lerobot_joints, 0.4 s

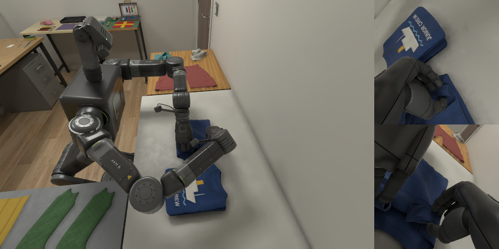R joints 84 47 -70 85 118 -70 -59, 532 -155 49, 0 17 -99, 0 99 17, 22, tips 15 28 124, 21 65 126, 4 66 125, -12 66 122, -28 68 110. L joints 99 3 -88 93 90 -65 0, 394 -156 50, 0 17 -99, 0 99 17, 23, tips 15 -28 124, 21 -66 125, 4 -66 125, -12 -66 122, -28 -68 109. Torso joints 180. Base. Camera 403 -666 709, 3 70 -72, 100 -7 -2
{"right_j1.pos": 84.1, "right_j2.pos": 46.7, "right_j3.pos": -70.5, "right_j4.pos": 84.8, "right_j5.pos": 117.8, "right_j6.pos": -70.4, "right_j7.pos": -59.4, "right_grip.pos": 23, "right_thumb_x.pos": 15.2, "right_thumb_y.pos": 28.2, "right_thumb_z.pos": 124.3, "right_index_x.pos": 20.9, "right_index_y.pos": 65.4, "right_index_z.pos": 125.6, "right_middle_x.pos": 4.0, "right_middle_y.pos": 65.5, "right_middle_z.pos": 125.5, "right_ring_x.pos": -12.2, "right_ring_y.pos": 66.4, "right_ring_z.pos": 121.6, "right_little_x.pos": -27.9, "right_little_y.pos": 67.9, "right_little_z.pos": 109.6, "left_j1.pos": 99.4, "left_j2.pos": 2.6, "left_j3.pos": -87.9, "left_j4.pos": 92.6, "left_j5.pos": 89.7, "left_j6.pos": -64.7, "left_j7.pos": 0.1, "left_grip.pos": 24, "left_thumb_x.pos": 15.1, "left_thumb_y.pos": -27.9, "left_thumb_z.pos": 124.3, "left_index_x.pos": 21.3, "left_index_y.pos": -65.7, "left_index_z.pos": 125.4, "left_middle_x.pos": 3.8, "left_middle_y.pos": -65.8, "left_middle_z.pos": 125.4, "left_ring_x.pos": -12.2, "left_ring_y.pos": -66.1, "left_ring_z.pos": 122.0, "left_little_x.pos": -27.6, "left_little_y.pos": -68.0, "left_little_z.pos": 109.2, "t1.pos": 179.7, "forward.pos": 0.0, "left.pos": 0.0, "turn_left.pos": 0.0}

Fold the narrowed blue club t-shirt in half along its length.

{"right_j1.pos": 89.3, "right_j2.pos": 43.6, "right_j3.pos": -74.9, "right_j4.pos": 87.4, "right_j5.pos": 109.6, "right_j6.pos": -73.1, "right_j7.pos": -50.5, "right_grip.pos": 30, "right_thumb_x.pos": 15.1, "right_thumb_y.pos": 24.6, "right_thumb_z.pos": 124.3, "right_index_x.pos": 20.9, "right_index_y.pos": 68.8, "right_index_z.pos": 125.6, "right_middle_x.pos": 4.0, "right_middle_y.pos": 69.0, "right_middle_z.pos": 125.5, "right_ring_x.pos": -12.2, "right_ring_y.pos": 68.4, "right_ring_z.pos": 121.6, "right_little_x.pos": -27.9, "right_little_y.pos": 71.4, "right_little_z.pos": 109.6, "left_j1.pos": 95.6, "left_j2.pos": 10.0, "left_j3.pos": -86.6, "left_j4.pos": 99.3, "left_j5.pos": 86.7, "left_j6.pos": -55.6, "left_j7.pos": -0.9, "left_grip.pos": 31, "left_thumb_x.pos": 15.1, "left_thumb_y.pos": -24.5, "left_thumb_z.pos": 124.3, "left_index_x.pos": 21.3, "left_index_y.pos": -69.3, "left_index_z.pos": 125.4, "left_middle_x.pos": 3.8, "left_middle_y.pos": -69.5, "left_middle_z.pos": 125.4, "left_ring_x.pos": -12.2, "left_ring_y.pos": -69.8, "left_ring_z.pos": 122.0, "left_little_x.pos": -27.4, "left_little_y.pos": -71.7, "left_little_z.pos": 109.2, "t1.pos": 179.8, "forward.pos": -0.1, "left.pos": 0.0, "turn_left.pos": 0.0}
